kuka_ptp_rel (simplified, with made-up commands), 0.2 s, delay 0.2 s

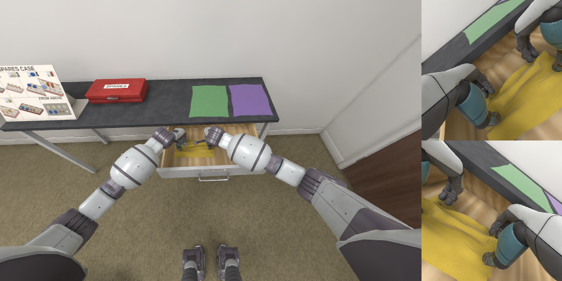R joints 50 26 -63 94 10 -67 58, 670 -11 693, -1 0 -100, 100 8 -1, 49, tips 21 23 153, 30 92 155, 6 92 154. L joints 34 32 -37 98 17 -60 31, 667 165 694, -1 0 -100, -99 16 1, 48, tips 21 -24 153, 30 -93 154, 6 -92 155. Torso joints 516. Base. Head -2 56. Camera 161 -2 1476, 56 -2 -83, -4 -100 0

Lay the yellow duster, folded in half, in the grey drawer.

R: PTP_REL {A1 0.13, A2 -0.20, A3 0.05, A4 -0.57, A5 0.09, A6 0.31, A7 -0.18}
R: GRIP(48.3)
L: PTP_REL {A1 0.15, A2 -0.10, A3 -0.01, A4 -0.55, A5 0.12, A6 0.35, A7 -0.21}
L: GRIP(48.0)
